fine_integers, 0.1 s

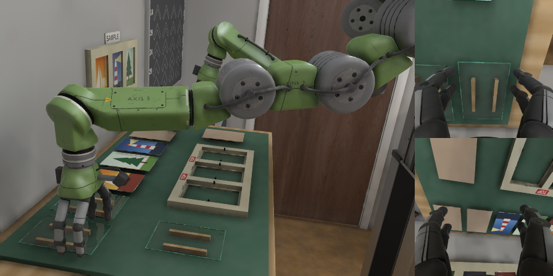R 551 -280 148, 27 5 -96, -17 99 0, 126, tips 18 -74 147, 18 74 147, -18 74 147, -18 -74 147. L 658 340 41, -4 0 -100, 0 100 0, 105, tips 18 60 146, 18 -61 147, -18 -61 147, -18 61 147. Base. Camera 352 924 489, 12 -93 -35, -99 -15 7
55052,-28021,14848,-2457,28505,386,12610,1842,-7392,14664,1842,7376,14669,-1842,7375,14669,-1842,-7374,14670,65781,34026,4093,-13,-31010,-46,10500,1842,6039,14625,1842,-6061,14656,-1842,-6061,14656,-1842,6060,14657,0,0,0

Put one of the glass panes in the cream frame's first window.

55044,-28015,14853,-2457,28509,390,12610,1842,-7381,14668,1842,7362,14674,-1842,7362,14674,-1842,-7362,14674,65766,34091,3168,-27,-31030,-64,10538,1842,6058,14621,1842,-6124,14638,-1842,-6124,14638,-1842,6123,14639,11,-6,-1
